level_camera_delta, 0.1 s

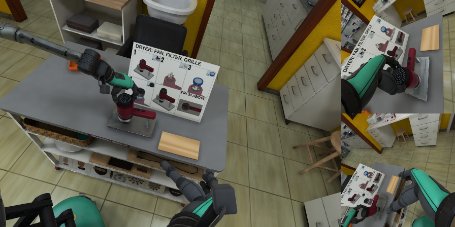R 103 381 139, -23 50 83, 92 39 2, 96, tips 15 -12 123, 21 106 124, 4 106 125, -13 107 122, -28 104 102. L -95 586 503, -2 100 1, -90 -1 -44, 52, tips 14 -13 125, 24 -80 126, 6 -79 125, -10 -42 56, -22 -42 51. Base. Camera 760, 13 79 60, 99 -16 0

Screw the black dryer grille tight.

R500500499 L500500499498543499485t501483498i499510499m500509498r500500500l501500500 B500500500
